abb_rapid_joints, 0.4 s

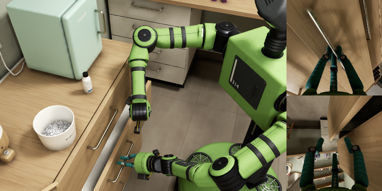R joints 92 29 -122 96 -89 108 -23, 391 -286 740, -33 -68 -66, 94 -15 -31, 63. L joints 70 7 -125 73 -33 -26 -141, 553 -124 630, 57 -67 -47, -33 33 -88, 16. Torso joints 581. Camera 764 542 1740, -29 -63 -72, -90 43 -1
T_ROB_R: MoveAbsJ [92.0,29.1,-122.0,95.7,-89.4,107.9,-22.5], vmax, fine, tool0;
T_ROB_R: g_MoveTo 62.8;
T_ROB_L: MoveAbsJ [70.3,6.8,-125.4,73.1,-32.8,-25.7,-140.8], vmax, fine, tool0;
T_ROB_L: g_MoveTo 15.9;
Set_torso [581.1];

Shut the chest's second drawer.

T_ROB_R: MoveAbsJ [92.0,29.0,-122.0,95.3,-89.4,107.9,-22.9], vmax, fine, tool0;
T_ROB_L: MoveAbsJ [65.6,-2.8,-119.9,52.1,-38.0,-14.6,-136.5], vmax, fine, tool0;
T_ROB_L: g_MoveTo 0.3;
